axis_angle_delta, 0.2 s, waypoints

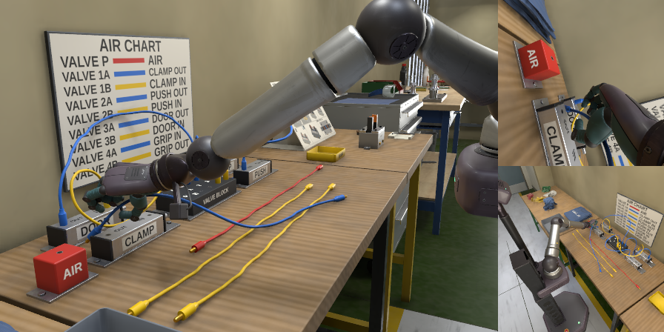R 733 387 79, 62 -20 -76, 68 62 40, 14, tips 17 26 106, 18 67 108, 6 43 75, -10 40 66, -22 39 60. Base. Camera 126 967 366, 45 -86 -24, -89 -46 -2

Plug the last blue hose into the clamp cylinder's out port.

position: -0.1 -0.3 0.2; rotation: 0.72 0.33 -0.61 10.7; thumb: 0.0 0.0 0.0; index: 0.0 0.0 0.0; middle: 0.0 0.0 -0.1; ring: 0.0 0.0 0.0; little: 0.0 0.0 0.0
base: 0.0 0.0 0.0
